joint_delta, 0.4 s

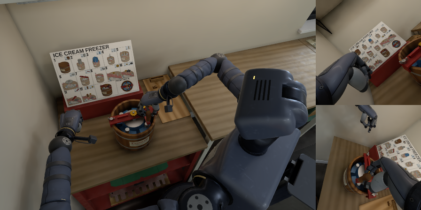R joints 80 36 -77 126 56 -80 58, 455 -30 302, 0 1 -100, 86 51 1, 20, tips 15 29 124, 23 65 125, 6 64 125, -10 43 56, -22 42 51. L joints 89 57 -101 91 130 -15 -43, 652 198 296, 35 -35 -87, -62 60 -50, 0, tips 21 -44 80, 18 -48 124, 6 -44 74, -10 -40 67, -22 -39 60. Torso joints 723. Base. Camera 101 396 1063, 36 -51 -78, -76 -64 6

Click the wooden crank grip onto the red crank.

R485502491502481508502484t504534485i498482493m499484493r500500500l500500500 Lt501499500i500499500m500500501r500500500l499500501 B500500500
